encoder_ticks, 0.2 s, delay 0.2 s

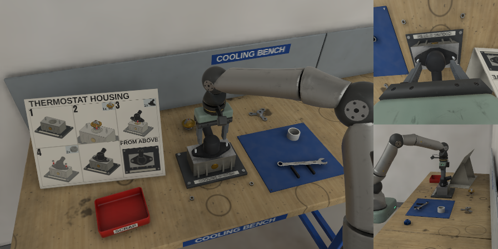R joints 7 26 43 89 -18 73 39, 512 220 987, 0 0 -100, -1 100 0, 73. Torso joints 402. Camera -142 477 1657, 73 -19 -66, -26 -96 -1
2123,2340,2542,3057,1842,2878,2489,73,402

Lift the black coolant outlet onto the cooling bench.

2123,2354,2538,3089,1828,2836,2500,73,402
